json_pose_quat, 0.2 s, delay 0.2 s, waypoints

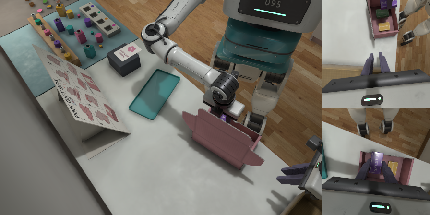R 417 -43 87, -20 6 -98, 27 96 0, 44. L 583 185 157, -13 -32 -94, -96 27 4, 21. Base. Camera 932 -30 910, -49 -25 -84, -39 92 -5
{"right": {"position": [0.417, -0.043, 0.087], "rotation": [0.101, -0.134, -0.986, -0.015], "gripper": 0.044}, "left": {"position": [0.583, 0.185, 0.157], "rotation": [0.152, 0.597, -0.783, 0.090], "gripper": 0.021}, "base": [0.000, 0.000, 0.000]}

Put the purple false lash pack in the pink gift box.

{"right": {"position": [0.417, -0.043, 0.044], "rotation": [0.101, -0.138, -0.985, -0.014], "gripper": 0.042}, "left": {"position": [0.584, 0.185, 0.157], "rotation": [0.149, 0.593, -0.786, 0.093]}, "base": [-0.001, 0.000, 0.000]}
